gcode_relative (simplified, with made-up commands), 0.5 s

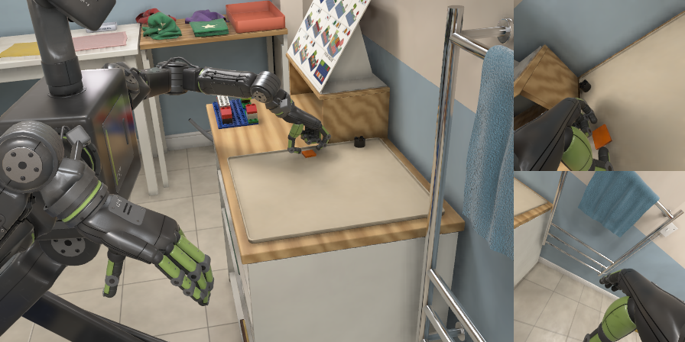R 240 -440 243, 0 0 -100, 100 0 0, 96, tips 15 -12 123, 21 106 124, 4 106 125, -13 107 122, -28 104 102. L 495 376 11, 1 -8 -100, -96 -28 1, 27, tips 17 -18 107, 16 -76 108, 6 -43 74, -10 -40 66, -21 -39 59. Base. Camera 391 -976 679, -3 88 -47, 100 0 -6

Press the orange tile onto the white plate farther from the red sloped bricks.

T1 G91 G1 X-0.1 Y-0.3 Z-0.1
T2 G91 G1 X0.2 Y0.0 Z-9.2 A0.0 B0.0 C0.0 S24.8
T2 M100 (thumb) 0.0 -2.6 -0.5
T2 M100 (index) 0.4 2.4 -0.2
